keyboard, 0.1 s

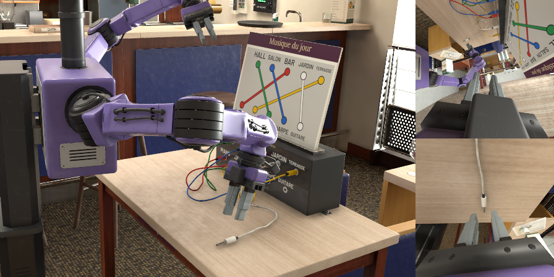R 84 565 1194, -26 93 -26, 71 0 -70, 30. L 7 183 1644, 37 62 -69, 92 -33 20, 24. Base. Camera 644, 1 30 95, 100 -3 0

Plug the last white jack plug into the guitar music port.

R> f2
